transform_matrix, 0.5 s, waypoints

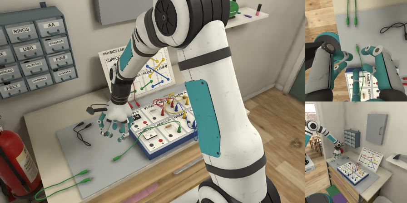R 542 68 168, -3 23 -97, 49 -84 -21, 36, tips 0 -26 133, 33 -11 146, 15 21 133, -15 21 133, -33 -11 146. Base. Camera -35 255 811, 66 -41 -63, -52 -85 1
matrix: 0.869 0.494 -0.026 0.542 0.486 -0.843 0.229 0.068 0.091 -0.211 -0.973 0.168; gripper: 0.036; thumb: 0.000 -0.026 0.133; index: 0.033 -0.011 0.146; middle: 0.015 0.021 0.133; ring: -0.015 0.021 0.133; little: -0.033 -0.011 0.146
base: 0.000 0.000 0.000

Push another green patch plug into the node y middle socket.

matrix: 0.997 0.075 -0.025 0.542 0.079 -0.955 0.287 0.067 -0.003 -0.288 -0.958 0.047; gripper: 0.035; thumb: 0.000 -0.026 0.132; index: 0.034 -0.011 0.147; little: -0.034 -0.011 0.147
